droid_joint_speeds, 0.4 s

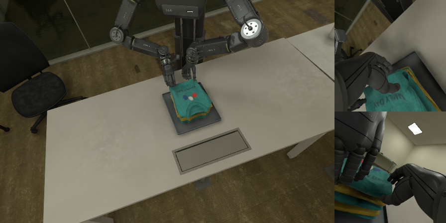R joints 30 36 -95 115 -47 -59 100, 376 13 125, 46 33 -83, 78 29 55, 37, tips 12 14 104, 18 64 105, 4 65 105, -10 65 102, -23 66 92. L joints 80 36 -126 127 53 -53 -33, 312 107 125, 44 25 -86, 58 65 49, 38, tips 13 -14 104, 18 -64 105, 3 -65 106, -10 -65 102, -24 -66 92. Torso joints 824. Base. Camera 1099 268 997, -50 -23 -83, -28 96 -10

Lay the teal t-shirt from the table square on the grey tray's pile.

[-0.05, 0.09, -0.02, 0.12, -0.06, -0.04, -0.01, 0.54, 0.000, 0.000, 0.000, 0.000, 0.000, 0.000, 0.000, 0.000, 0.000, 0.000, 0.000, 0.000, 0.000, 0.000, 0.000, -0.04, -0.06, 0.03, 0.09, -0.07, -0.10, 0.14, 0.53, 0.000, 0.000, 0.000, 0.000, 0.000, 0.000, 0.000, 0.000, 0.000, 0.000, 0.000, 0.000, 0.000, 0.000, 0.000, 0.000, 0.000, 0.000, 0.000]
